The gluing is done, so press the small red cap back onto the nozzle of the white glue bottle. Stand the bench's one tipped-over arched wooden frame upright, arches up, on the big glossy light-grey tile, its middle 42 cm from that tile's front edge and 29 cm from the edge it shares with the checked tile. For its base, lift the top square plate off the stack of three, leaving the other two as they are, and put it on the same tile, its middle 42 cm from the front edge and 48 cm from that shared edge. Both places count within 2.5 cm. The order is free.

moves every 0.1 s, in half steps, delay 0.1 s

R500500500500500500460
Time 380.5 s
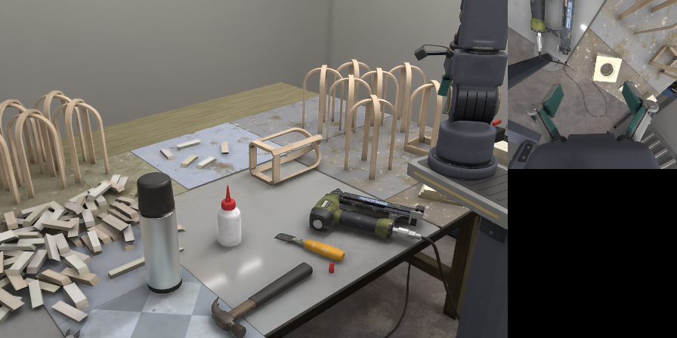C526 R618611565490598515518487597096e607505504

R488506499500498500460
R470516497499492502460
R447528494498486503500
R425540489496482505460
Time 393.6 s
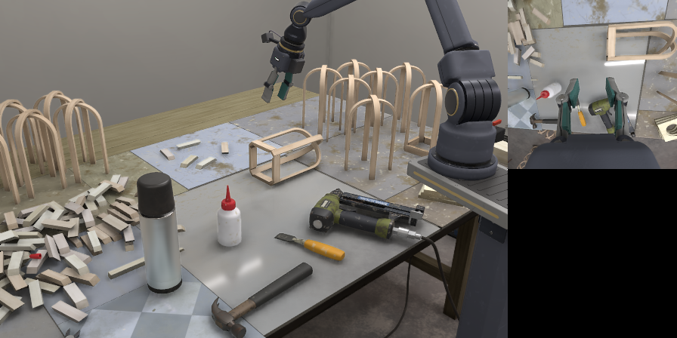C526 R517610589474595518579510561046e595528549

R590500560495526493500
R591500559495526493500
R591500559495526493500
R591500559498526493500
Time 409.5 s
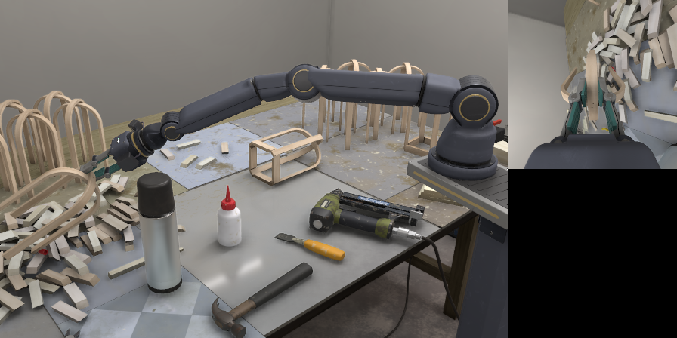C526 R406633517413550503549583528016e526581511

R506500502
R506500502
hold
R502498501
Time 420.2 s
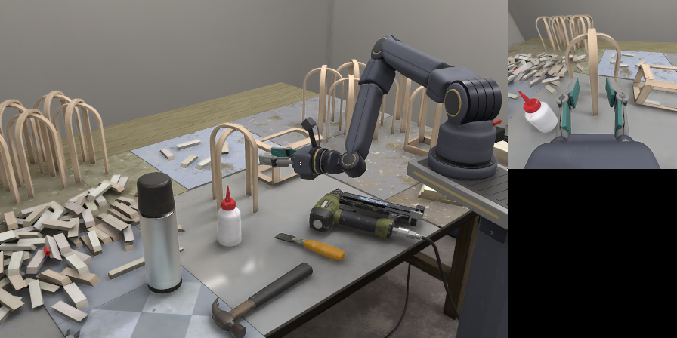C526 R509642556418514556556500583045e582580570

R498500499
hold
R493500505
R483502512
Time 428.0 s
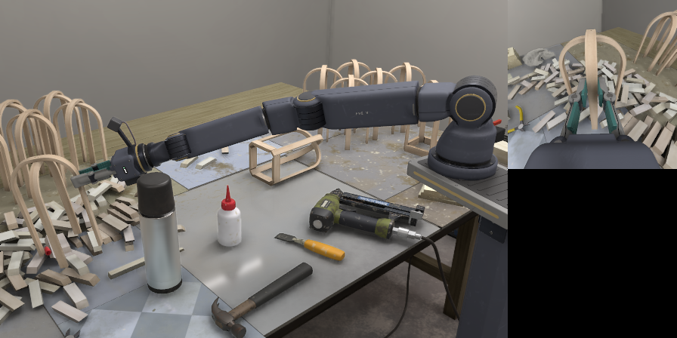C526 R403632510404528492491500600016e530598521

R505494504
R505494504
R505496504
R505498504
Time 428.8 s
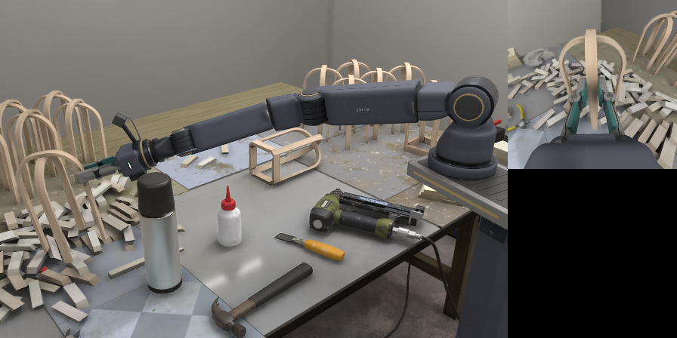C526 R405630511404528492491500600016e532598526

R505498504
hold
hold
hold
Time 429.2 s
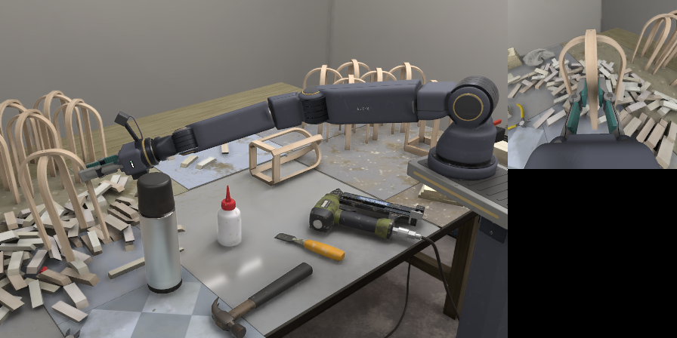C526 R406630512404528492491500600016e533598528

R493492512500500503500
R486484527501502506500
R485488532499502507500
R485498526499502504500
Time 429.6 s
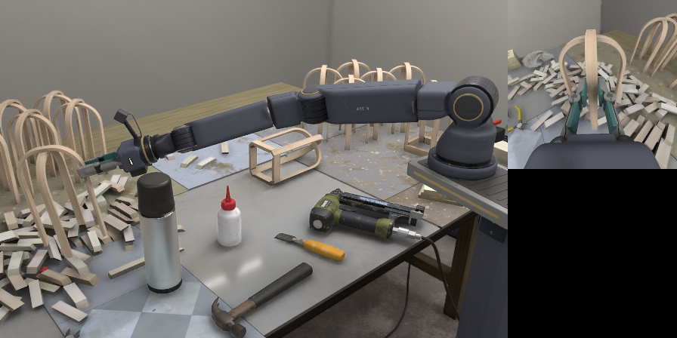C526 R404628516404525492492500600016e532598526

R490502515500502503500
hold
hold
hold
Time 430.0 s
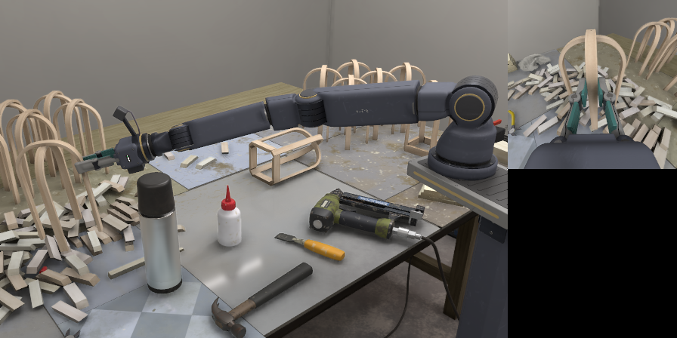C526 R403628518403524493493500600016e531598523

R501490511500504497500
R505482527499510494500
R513478548499518492500
R524476567499524492500e516460541
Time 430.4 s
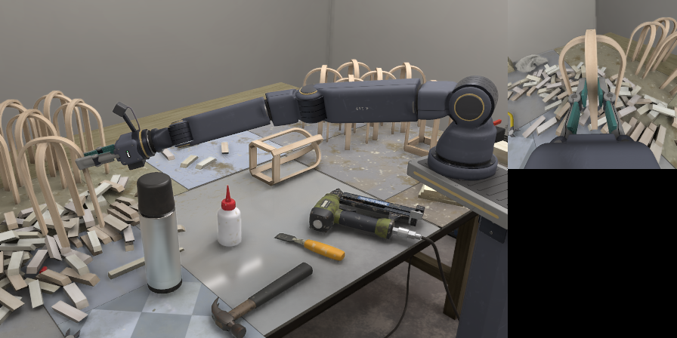C526 R403626521403526497496500600016e531595525

R533484574501524493500e523466549
R536492574499522494500e527482547
R531496565498520496500e523492539
R525496553500516497500e517494526
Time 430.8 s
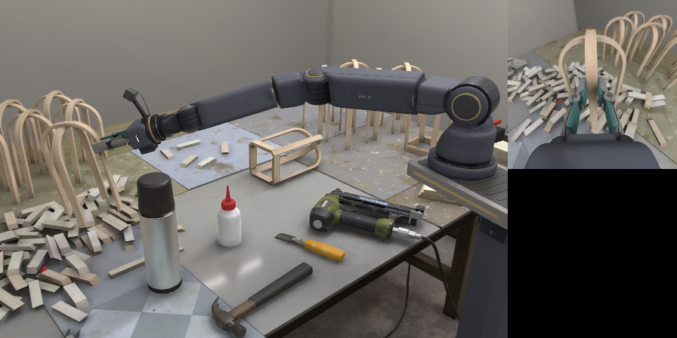C526 R409623537406531513514501599016e536589535

R519498538500512497500e512496517
R511500524500508497500
R506500512
hold
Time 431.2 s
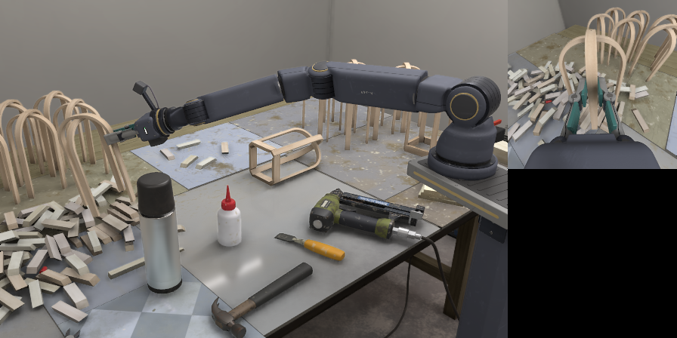C526 R414622546409534523524500597016e539587540

hold
hold
R492500481499494502500
R484500462498488503500
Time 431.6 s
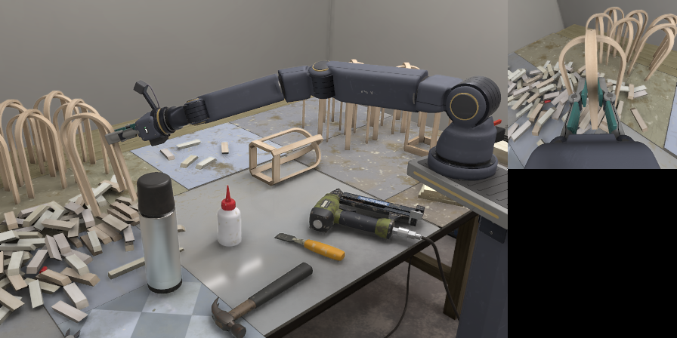C526 R414622546409534522524501597016e539587540

R478500447498486503500
R476500443496484502500
R477502439496482502500
R479502443496484502500
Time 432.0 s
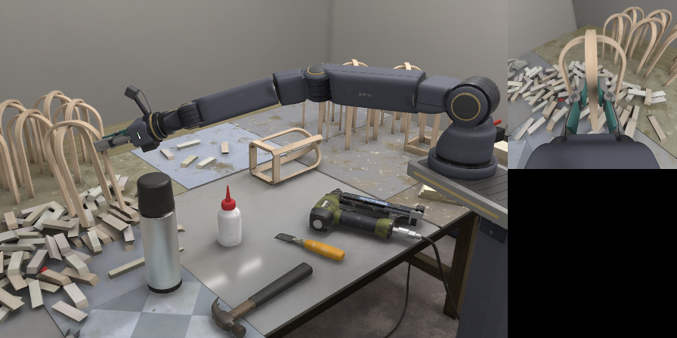C526 R408622532406533509510504599016e535588534

R483504444496486502500
R489504443496486502500
R494508447496488502500
R494508449496490502500
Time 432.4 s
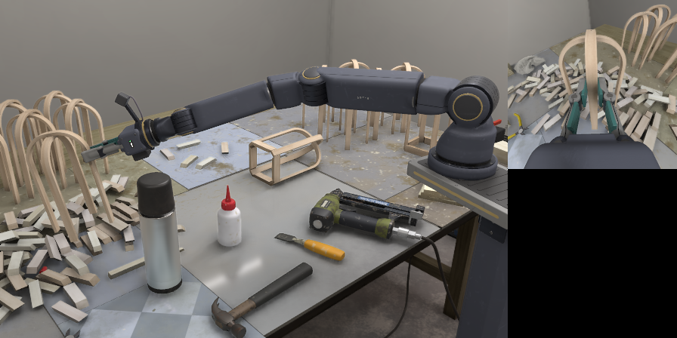C526 R406623521405532499501507600016e532588530

R495508448497490500500
R497506449497490500500
R496510453499490502500
R494514459499492502500
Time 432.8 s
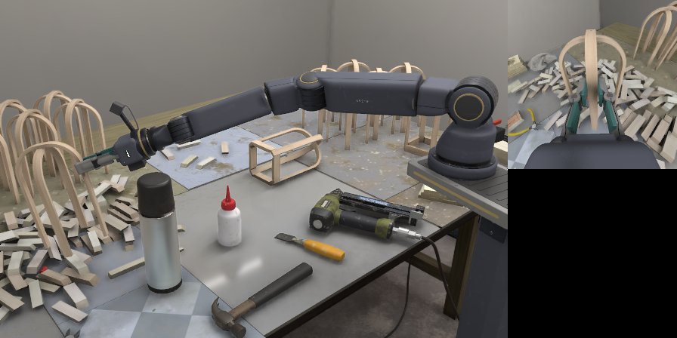C526 R405625510405531491494509599016e531589526

R494518475
R497522488
R497522498500498500500
R496520499
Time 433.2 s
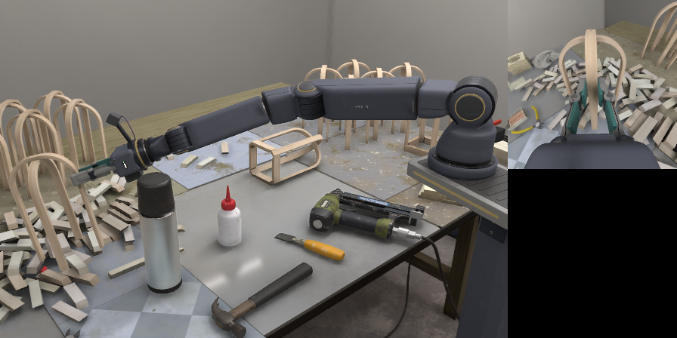C526 R404630505406531488490509599016e529594522

hold
R500502500
hold
hold
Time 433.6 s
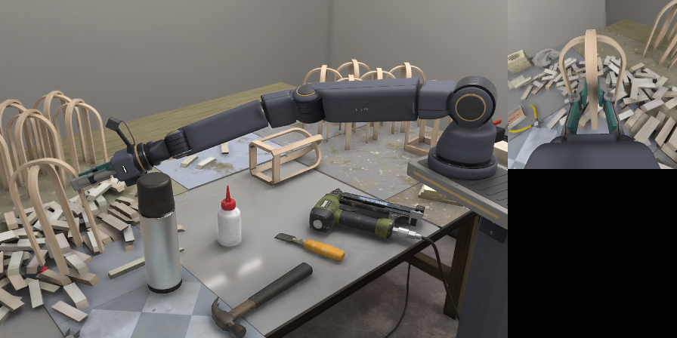C526 R404632505406531488490509599016e529594521

R497502500
R497506500
R498508499
R498508499
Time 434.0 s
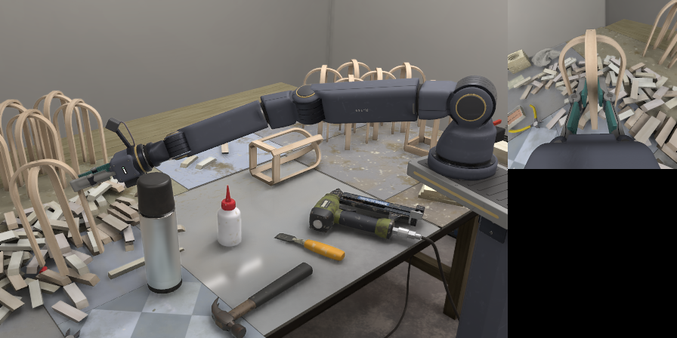C526 R403632505406531488490509599016e529595520

R498508499
R498508499
hold
hold
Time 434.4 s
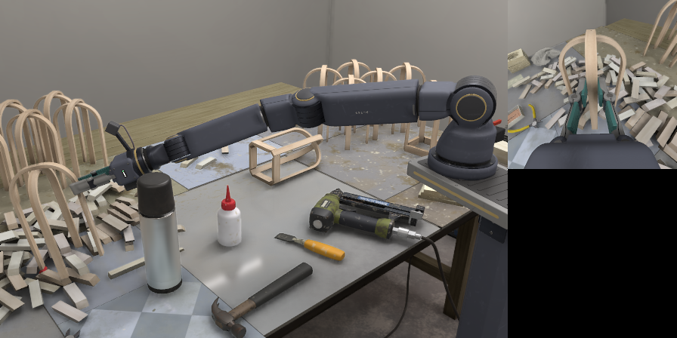C526 R403634505406531488490509599016e528596518

hold
R496500502
hold
R497500500
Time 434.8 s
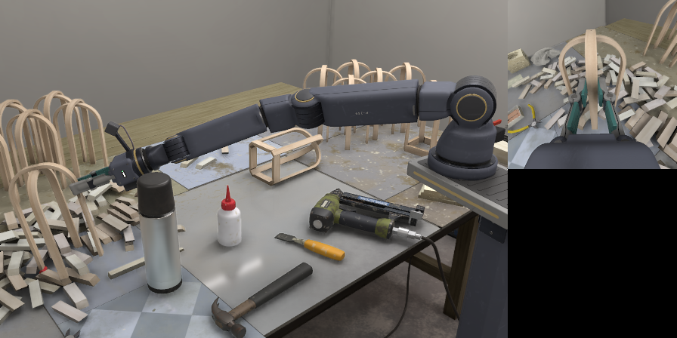C526 R403634505406531488490509599016e528596517

R496502499
hold
R500504500
hold
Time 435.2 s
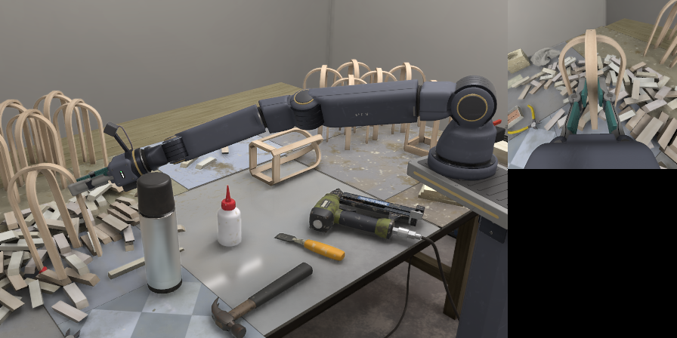C526 R402635505406531488490509599016e527596515

R500504500
R500504500
hold
hold
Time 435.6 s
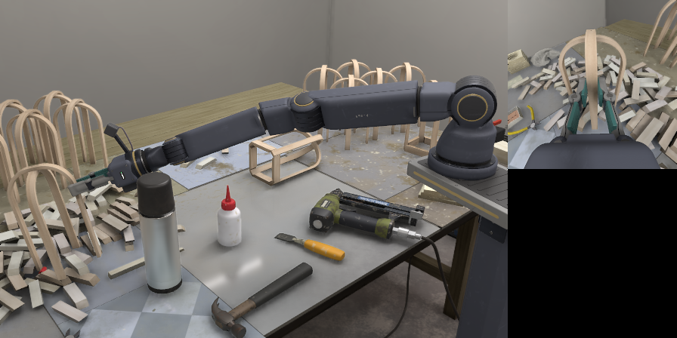C526 R402636505406531488490510599016e527597515

hold
hold
hold
hold
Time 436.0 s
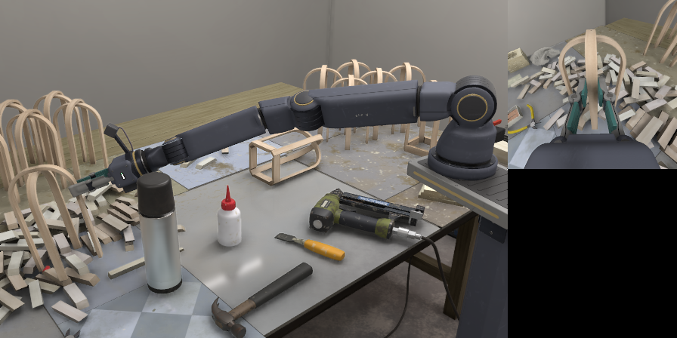C526 R402635505406531488490509599016e527597515

R502500501
R504500501
R506500502
R506498502
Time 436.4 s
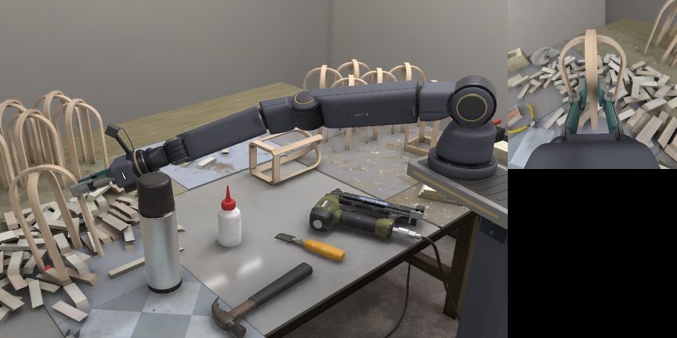C526 R403635505406531488490509599016e528597517

R504498501
R504500501
R506500499
R507498501
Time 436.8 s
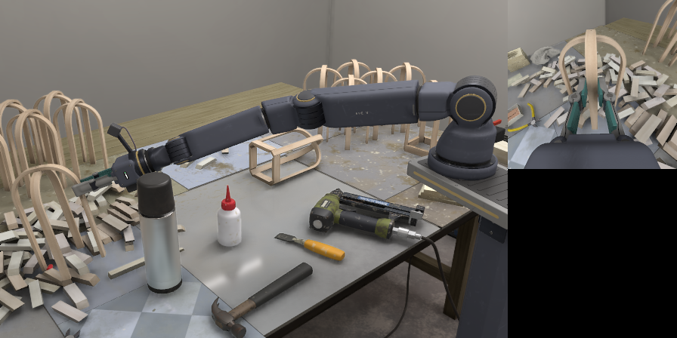C526 R404635505406531488490509599016e529598520

R506496502
R504492501499500502500
R503484502
R505478504
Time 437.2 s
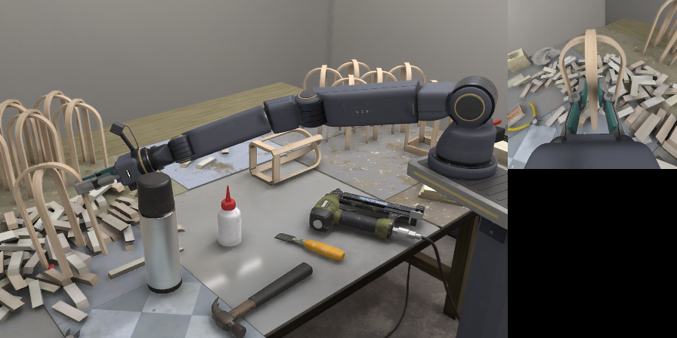C526 R405633506406531488491510599016e531598524

R509470502
R514468508
R522474520500502500500
R531484535500504500500
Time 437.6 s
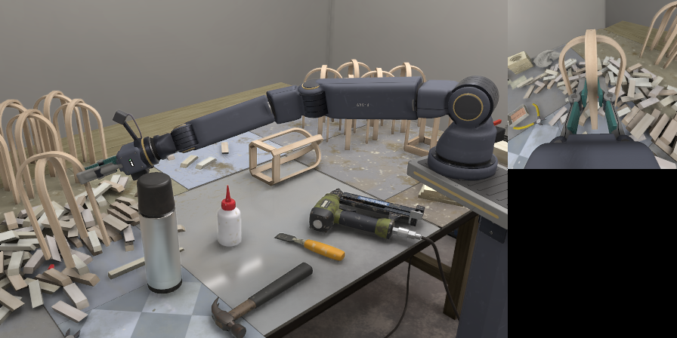C526 R409627508406531489491509599016e534594531

R538490542500504500500
R543496546500506500500
R543500546499506502500
R543502546499506502500
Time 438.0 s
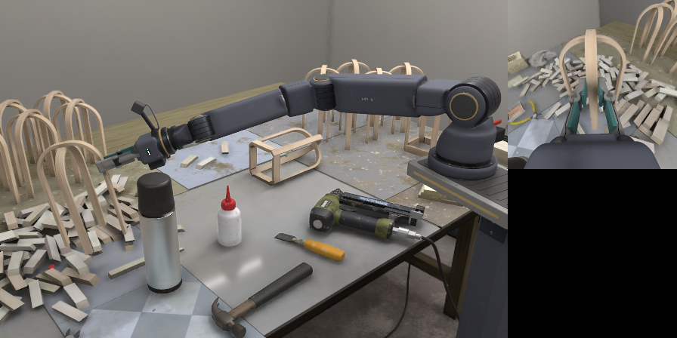C526 R418626518405531493495510599016e542596543

R543500546500506500500
R541500545500506500500
R533500536500504500500
R521500524500504500500
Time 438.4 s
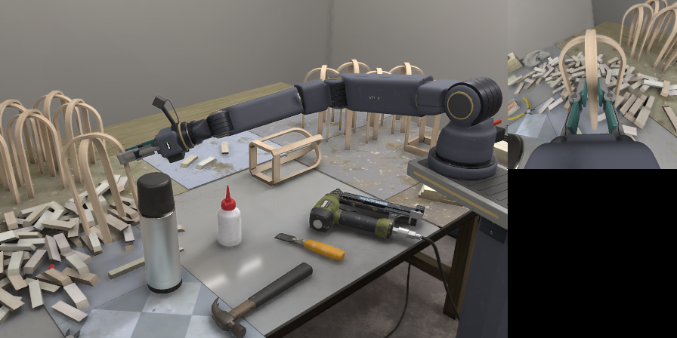C526 R427626527405531497500510600016e551597552

R510500513
R503500505
hold
hold
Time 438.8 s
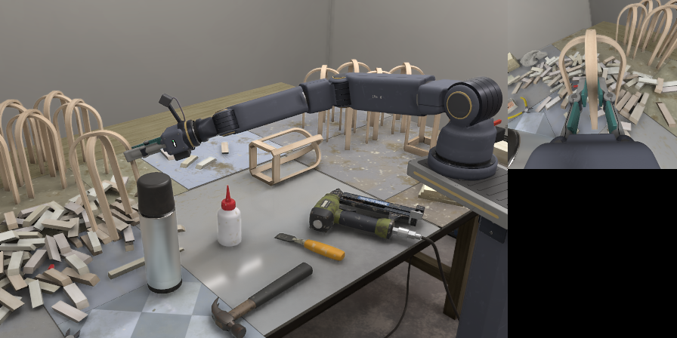C526 R428626529405531498501510600016e552598553

R495500491502492501500
R491500483503484502500
R487500475505478504500
R483500466506470505500
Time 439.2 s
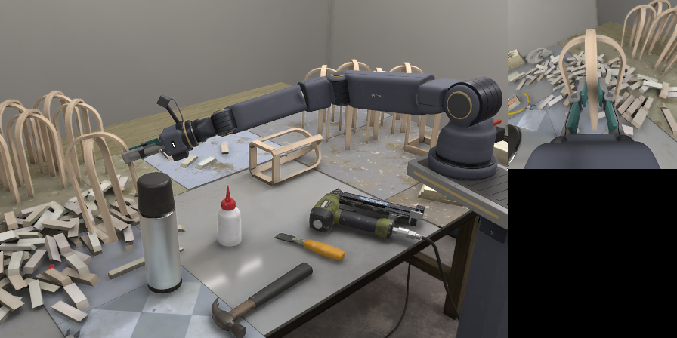C526 R427626526405530490493508599016e552596553

R482500461506466505500
R481500462506466505500
R483502464508466506500
R484504465509468507500
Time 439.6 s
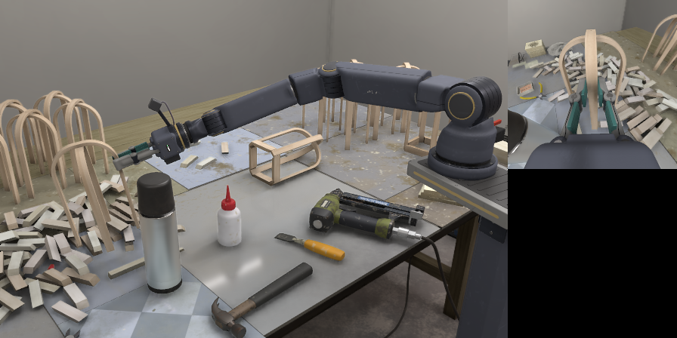C526 R422627517410527465464501593016e544589546

R486508469508468509500
R490512474508470509500
R493512479508476509500
R494510482505480507500
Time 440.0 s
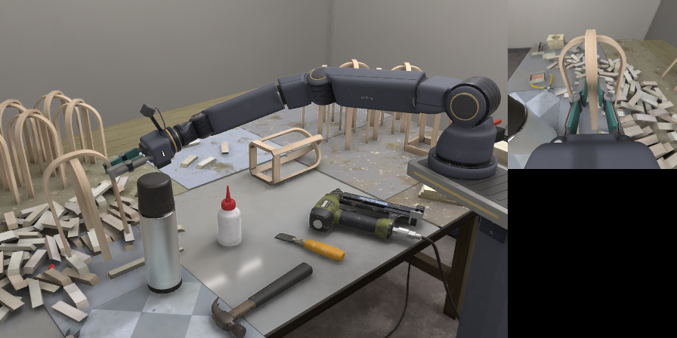C526 R420629511418524448445492583016e537592537

R496516489502488504500
R498522496502494504500
R498522499502498501500
R500518500
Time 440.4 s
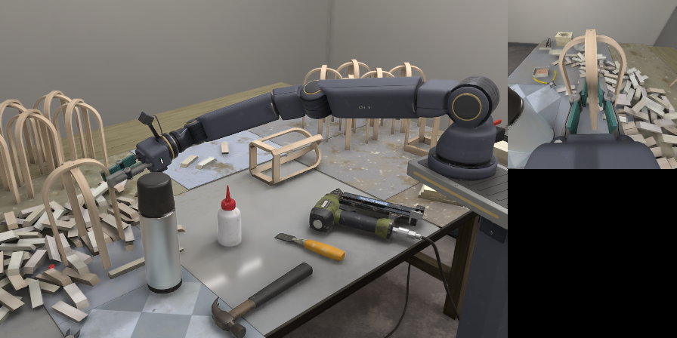C526 R419633510422523443439490579016e534597531

R500512500
hold
hold
hold
R504502501
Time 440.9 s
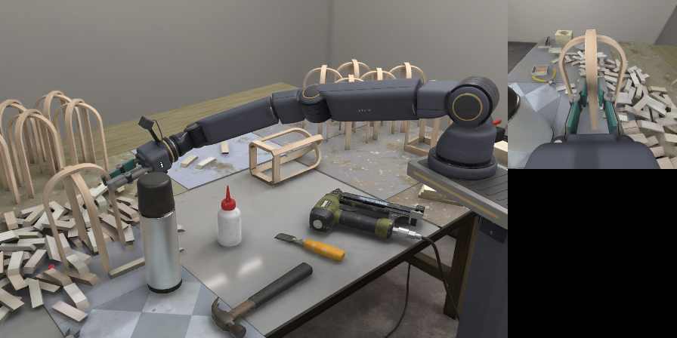C526 R419634510421524443440490579016e534598530

R506504502
R505504507
R507502508
R507500508
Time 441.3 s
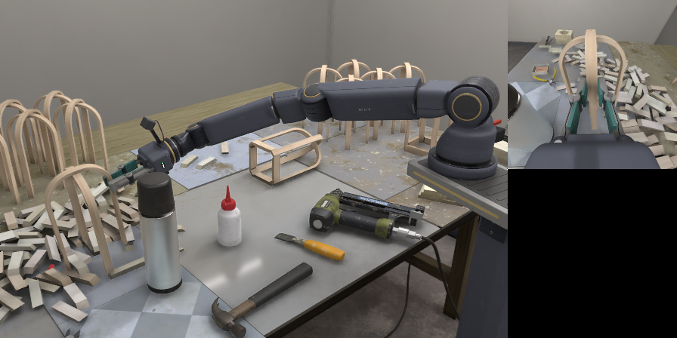C526 R420635511421524443440490579016e535598533

R505498509
R507500508
R507500508
R505500509
